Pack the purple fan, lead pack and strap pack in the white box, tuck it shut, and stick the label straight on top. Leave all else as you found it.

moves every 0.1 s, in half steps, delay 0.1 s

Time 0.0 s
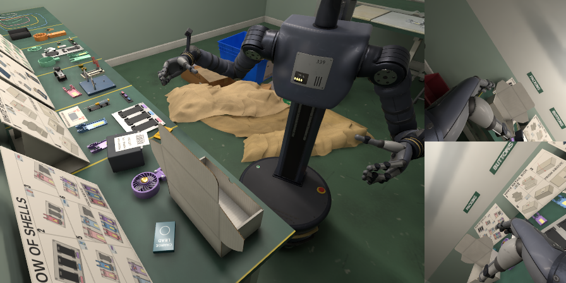C542 R469606466533499406406496467096t515488623i521606624m504606625r487607622l472604602e531651559 L596615368402491517517496598096t515512623i521394624m504394625r487393622l472396602e685663441

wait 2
Ri501500500r500489501l500498501
Ri502500500m501500500r500458494l502476507
Rm502500500r502436467l506446496
Rm502500500r503448447l507438468
Ri501500500r502475456l504462454
Rr501496479l502488462
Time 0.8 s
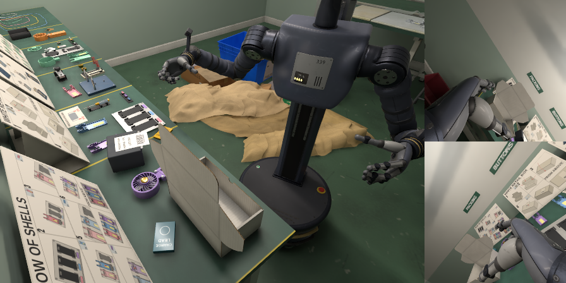C542 R469606466533499406406496467096t515488623i523606624m506606625r489543592l477551598e531651559 L596615368402491517517496598096t515512623i521394624m504394625r487393622l472396602e685663441

Rl500500484
Rt500501500i500499500m500499500r500501495l501500494
R499502494501498506500t500509501i500488501m500491500
R498506486502494514500t500511501i500485501m500488500
R495508482503490520500t500515501i500487500m500488500
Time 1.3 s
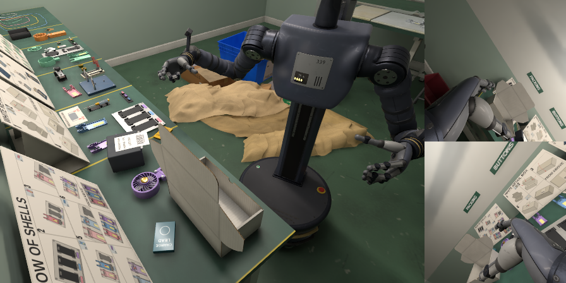C542 R469606465533500406406494467096t515490624i524602625m506604625r490540567l479539560e531651559 L596615368402491517517496598096t515512623i521394624m504394625r487393622l472396602e685663441

R495510479505490521500i500496500m500489500
R495514469507486532500i500497500m500495500
R494520457510480544500i500499500m501500500
R491522450510476551500t500506500i500495500m500499500r500500499
R491524450511476554500t500501500i500499500m500499500
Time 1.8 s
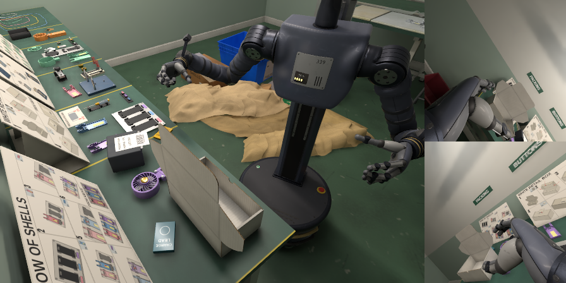C542 R468610459542513410414475456069t515505624i524589625m506590625r490540566l479539559e521655552 L596615368402491517517496598096t515512623i521394624m504394625r487393622l472396602e685663441

R493524448512476555500t500506500i500497500m500495500
R494524449514476554500t500498500i500501500m500498500
R494524449512476552500
R494524449511476554500
R495522448511476554500e438470473
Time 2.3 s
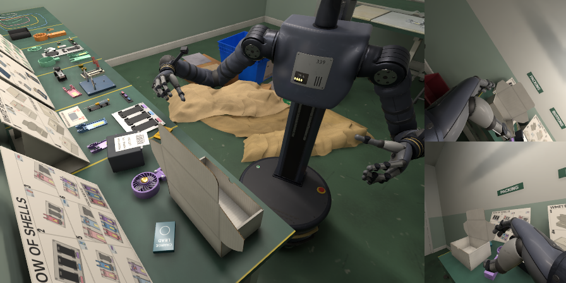C542 R466619444546549426453443433064t515507625i524587625m506587625r490540566l479539559e502653541 L596615368402491517517496598096t515512623i521394624m504394625r487393622l472396602e685663441

R497524449511476554500
R497524449511476554500
R497524449511476554500
R497526449511476554500
R500526448511476554500
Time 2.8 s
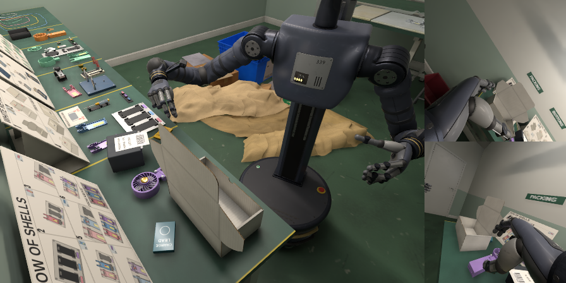C542 R464626430529576442502439421066t515506625i524587625m506587625r490540566l479539559e486644533 L596615368402491517517496598096t515512623i521394624m504394625r487393622l472396602e685664440

R500524448511476554500
R499526450511476554500
R499526450511476554500
R500528448509476553500
R500526451509478550500
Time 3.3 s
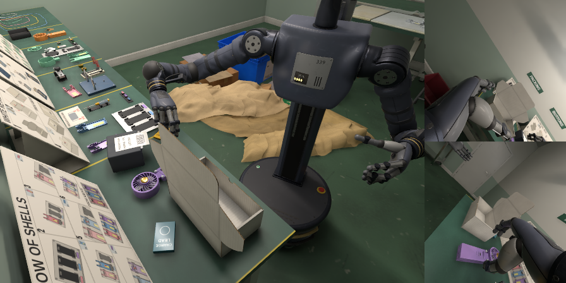C542 R463635416498589455548462421066t515506625i524587625m506587625r490540566l479539559e474634522 L596615368402491517517496598096t515512623i521394624m504394625r487393622l472396602e685664440

R501526454508480547500
R501520467508484537500
R501510481504490522500
R501506488502494514500
R500506490502494511500
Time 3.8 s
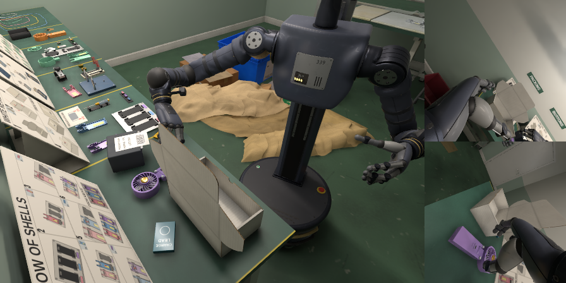C542 R461641406471587459570491430066t515506625i524587625m506587625r490540566l479539559e471632511 L596615368402491517517496598096t515512623i521394624m504394625r487393622l472396602e685664440

R501508488502494511500
R501506488501494513500
R500504493501496508500
hold
hold
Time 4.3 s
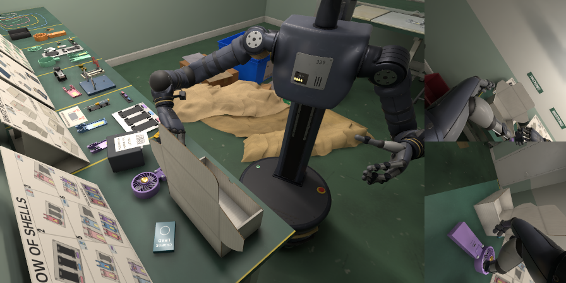C542 R461642403464584460574500433066t515506625i524587625m506587625r490540566l479539559e471632507 L596615368402491517517496598096t515512623i521394624m504394625r487393622l472396602e685664440

R498504499
R493528493
R486550488499500502500
R485554487
R486546488
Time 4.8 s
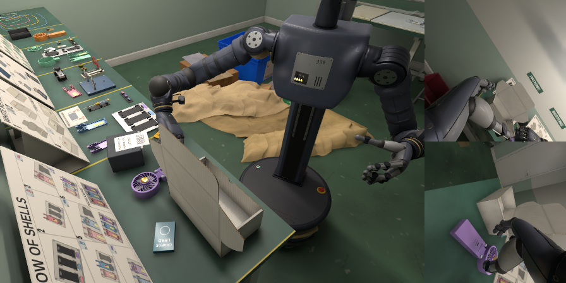C542 R459648402464584459574500433066t515506625i524587625m506587625r490540566l479539559e472634507 L596615368402491517517496598096t515512623i521394624m504394625r487393622l472396602e685664440

R488538489500502500500
R491532491
R496520495
hold
hold
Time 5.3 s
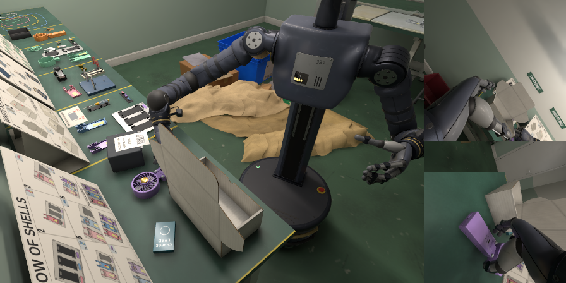C542 R457658399463584460574500433066t515506625i524587625m506587625r490540566l479539559e474637506 L596615368402491517517496598096t515512623i521394624m504394625r487393622l472396602e685664440

hold
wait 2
R499504502
R499508502
R500510500
R500510500
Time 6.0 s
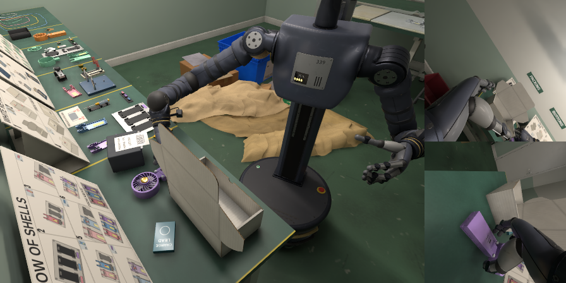C542 R457659399463584460574500433066t515506625i524587625m506587625r490540566l479539559e474638506 L596615368402491517517496598096t515512623i521394624m504394625r487393622l472396602e685664440

R500512500
R500512500
R500512500
R500510500
R500510500
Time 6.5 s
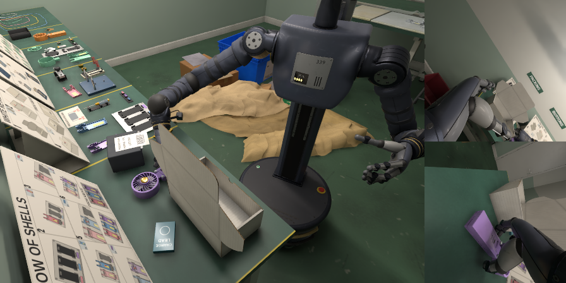C542 R456662399463584459574500433066t515506625i523587625m506587625r490540566l479539559e475639506 L596615368402491517517496598096t515512623i521394624m504394625r487393622l472396602e685664440

R498514499
R498500499i501501500
hold
Ri502501500
hold
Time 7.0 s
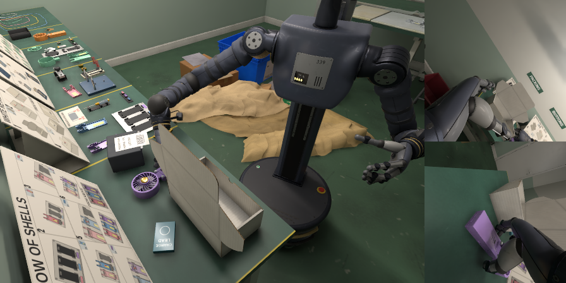C542 R456662399464584459574499433066t515506625i523588625m506587625r490540566l479539559e475639506 L596616368402491517517496598096t515512623i521394624m504394625r487393622l472396602e685664440

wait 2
Rt500501500i500499500m500499500
Rt500508500i500495501m500496500r500501499l500500499
Rt501517499i499491500m500491499r500500497l500500498
Rt501524497i499486499m500488498r500500497l501500497
Rt501520497i499486499m500489498r500500497
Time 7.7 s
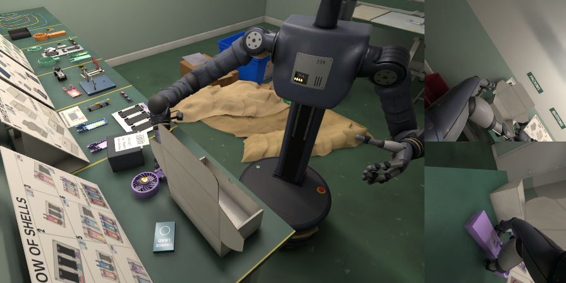C542 R457662399463584459574500433056t515513624i523585626m506583625r490540565l479539558e475639506 L596615368402491517517496598096t515512623i521394624m504394625r487393622l472396602e685664440

Rt502526493i499483498m500484497r500500497l501501497
Rt502527491i499482497m499483496r500500497
Rt503530490i499480496m499481495r500500497l500500498
Rt503531489m499481495r500500497l500500498
Rl500500498
Rr500501498l500501498
R499496502
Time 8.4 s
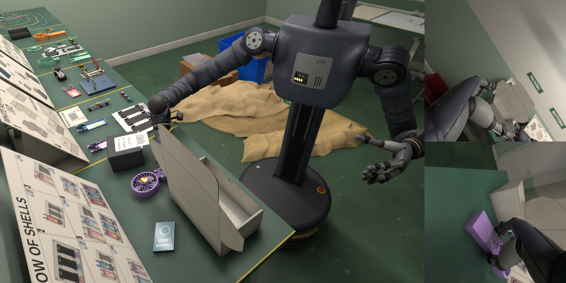C542 R457662399463584459574500433039t516523624i523577625m506577625r490540559l479540553e475639506 L596615368402491517517496598096t515512623i521394624m504394625r487393622l472396602e685664440

R499482502
R502464504t502527492i499484497m500484496r500501499l500501499
R512444511t501522494i500487498m500488497
R516434516t501525493i500485498m500486496l500501499
R514440515t501528491i499484497m499484495r499501499
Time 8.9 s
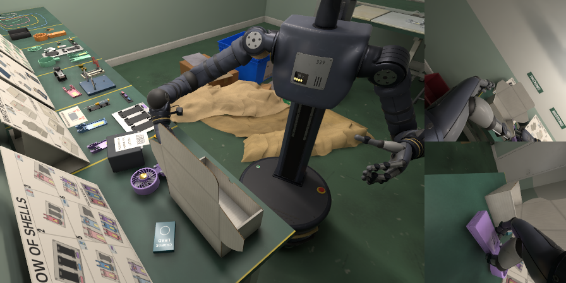C542 R457655400463584460574500433039t516522624i523576625m506576625r490541557l478541551e473636507 L596615368402491517517496598096t515512623i521394624m504394625r487393622l472396602e685664440

R511456512t502532489i498482496m499483494
R505476506t502533488r499501499
Rr500501499
hold
hold
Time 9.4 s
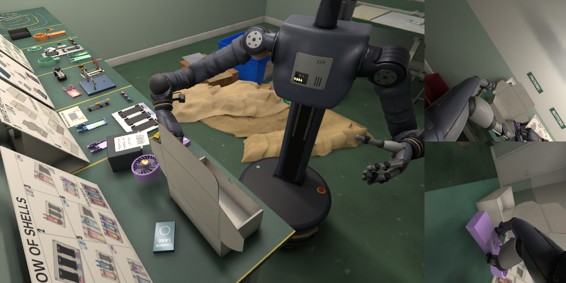C542 R460645403463584460574500433039t516522624i523576625m506576625r490542556l478542551e471632508 L596615368402491517517496598096t515512623i521394624m504394625r487393622l472396602e685664440

hold
R503498500
R507496497500504500500
R511492495500508500500
R513488495500514500500e494490501
R515484493499518502500e490482503
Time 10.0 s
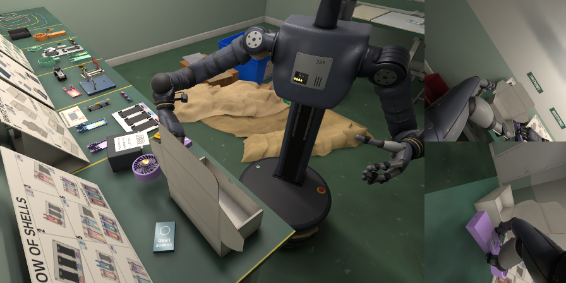C542 R461644402462584461571500429039t516522624i523576625m506576625r490543556l478542551e471633507 L596615368402491517517496598096t515512623i521394624m504394625r487393622l472396602e685664440

R515478493499520502500e490480500
R513476495500524500500e490476497
R511472495500530500500e488472496
R508468499500534500500e486468492
R507464500500538500500e484464488
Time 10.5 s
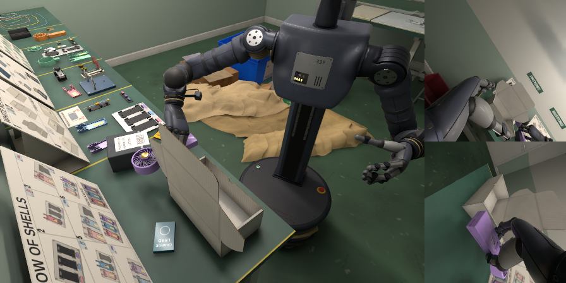C542 R464638401453584472552500414039t516522624i523576625m506576625r490543556l478542551e468626507 L596615368402491517517496598096t515512623i521394624m504394625r487393622l472396602e685663441

R504460501500542500500e483460478
R500454500499546502500e484454471
R498452503497548500500e487454466
R497450505498548499500e490456459
R494452505500546500500e491454457
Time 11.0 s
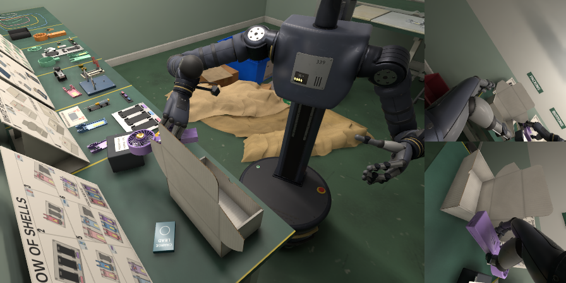C542 R464627402446584491516500401039t516522624i523576625m506576625r490543556l478542551e464615501 L596615368402491517517496598096t515512623i521394624m504394625r487393622l472396602e685664440

R492450504500546500500t501532489m500483494e493448454
R493450507500544500500e497450456
R491450509500542500500e499450460
R494454508500538500500e501454464
R494456508502534501500e504456463
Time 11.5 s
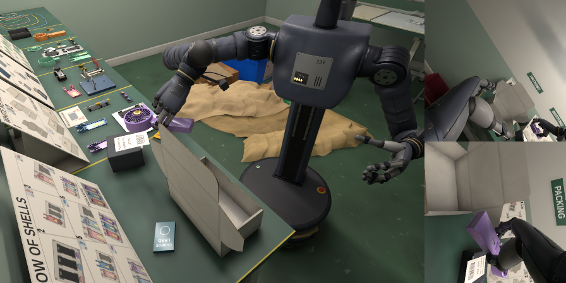C542 R462613405448584516470500405039t516522624i523576625m507576625r490543556l478542551e462602489 L596615368402491517517496598096t515512623i521394624m504394625r487393622l472396602e685663441

R494460508502530501500e504462471
R494466508500526500500e503470478
R495474507500520500500e504474483
R498484503500512500500e503482490 Le500504497
R499492502502506501500
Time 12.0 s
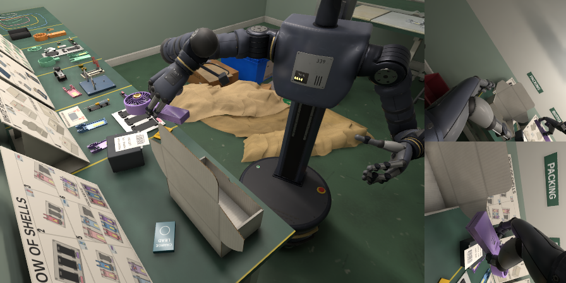C542 R460604408454584528448500415039t516522624i523576625m507576625r490543556l478542551e463592482 L596615368402491517517496598096t515512623i521394624m504394625r487393622l472396602e685663441

R500496500
hold
hold
R510498497490498493500
R520498492480498486500
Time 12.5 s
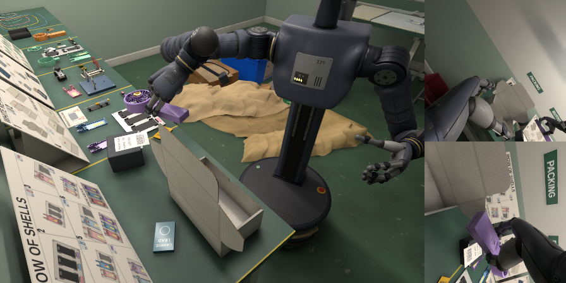C542 R461603408454584529446500416039t516522624i523576625m507576625r490543556l478542551e464591481 L596615368402491517517496598096t515512623i521394624m504394625r487393622l472396602e685664440

R530498489469496478500
R538498485462494471500
R542498483455494466500
R545500478454494465500
R551506473455496466500e496526537
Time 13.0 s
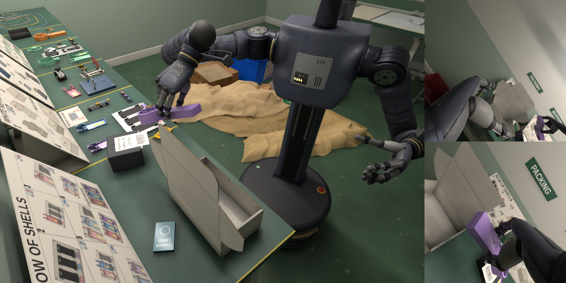C542 R471603402477597495448484416039t515522624i523576625m507576625r490543556l478542551e462597488 L596615368402491517517496598096t515512623i521394624m504394625r487393622l472396602e685664440

R555514463460500470500e499530519
R561530445476506478500
R562544426495512489500
R556554414517518504500
R550560413534522517500
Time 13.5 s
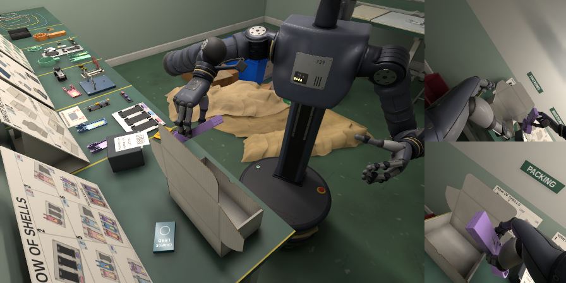C542 R487611387495597475440477423039t515522624i523576625m507576625r490543556l478542551e464605483 L596615368402491517517496598096t515512623i521394624m504394625r487393622l472396602e685664440

R541558418544522524500t503532489m499482494
R534556424548522526500
R529556428549522527500
R528554432548520526500e604462387
R523544443538516522500e597460414 Le500500500
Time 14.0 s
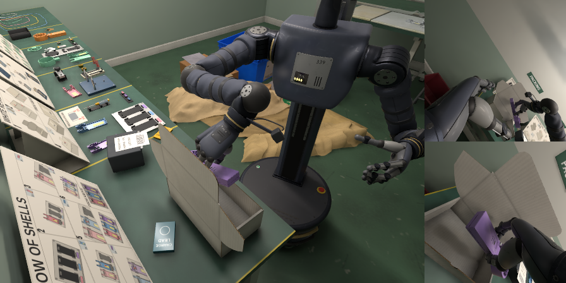C542 R497628366474594520427495431039t516522624i523576625m507576625r490543556l478542551e484601445 L596615368402491517517496598096t515512623i521394624m504394625r487393622l472396602e685664440

R514528459527512517500e584476437
R508518474519508511500
R503514485511506508500
R501506491507502505500
hold
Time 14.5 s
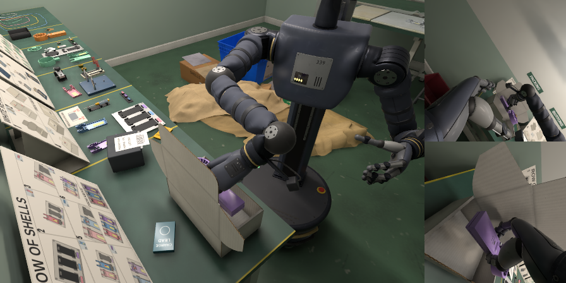C542 R500635358466584542421500438039t516522624i523576625m507576625r490543556l478542551e505596428 L596615368402491517517496598096t515512623i521394624m504394625r487393622l472396602e685664440

hold
hold
hold
R498524499499502502500
R498550496
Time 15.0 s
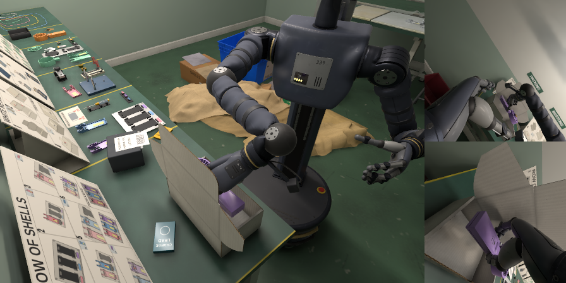C542 R500635358466584542422499438039t516522624i523576625m507576625r490543556l478542551e506596428 L596615368402491517517496598096t515512623i521394624m504394625r487393622l472396602e685664440

R500562497
R500562500
R500562500
R500560500500500500500
R502548501
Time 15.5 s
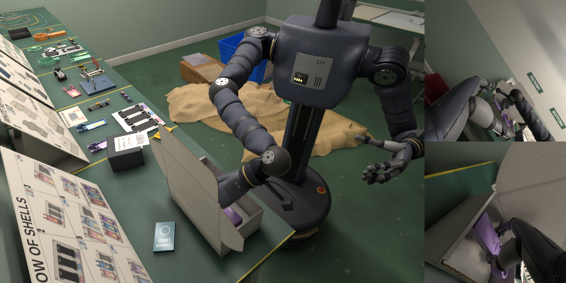C542 R499652358466584543421499439039t516522624i523576625m507576625r490543556l478542551e507605428 L596615368402491517517496598096t515512623i521394624m504394625r487393622l472396602e685664440

R500534500
R500524500
R502520501t502525493i499487498m499486496
R500510500t500509499i500496500m500495499
Rt500499500i500501500m500501500
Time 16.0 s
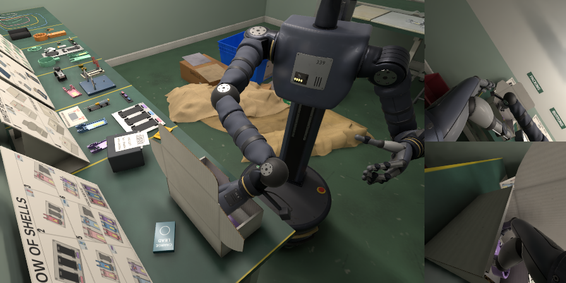C542 R500660358466584543421499438039t516522624i523576625m507576625r490543556l478542551e509610428 L596615368402491517517496598096t515512623i521394624m504394625r487393622l472396602e685664440

Rt500498500i500502500m500502500
Rt500498500i500503500m500503500
Rt500497500i500504500m500504500
Rt499492500i500505500m500506500r500500503l500499504
Rt499494500i500502500m500503500r500499503l500499503
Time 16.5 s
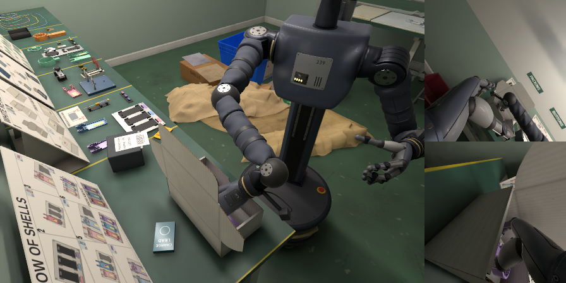C542 R500661357466584543421499438047t516517624i523580626m507580625r490543556l478542551e509610428 L596615368402491517517496598096t515512623i521394624m504394625r487393622l472396602e685664440

Rm500499500r500498507l501498506
Rm500498500r500499503l500499503
hold
Rr500500502l500500502
Rt500501500
hold
Rr500500502l501500502
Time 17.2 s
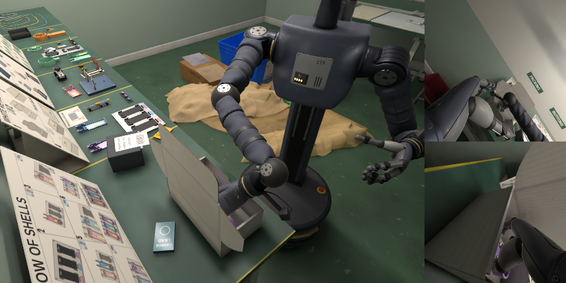C542 R500661357466584543421499438054t515512624i523581626m507581625r490541563l478539558e509610428 L596615368402491517517496598096t515512623i521394624m504394625r487393622l472396602e685664440

R502496501r500500502
R502476501e494484501
R500452503r500499501e490466497
R500424500r500499501
R500406503498500499500
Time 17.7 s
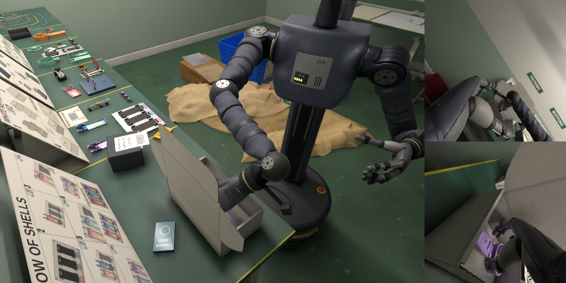C542 R500653358466584543421499438053t515513624i523581626m507581625r490540566l479539559e508607428 L596615368402491517517496598096t515512623i521394624m504394625r487393622l472396602e685664440

R499410512491500496500
R495428524480498493500
R491458537466496489500
R489480551454496485500
R486494561446496484500
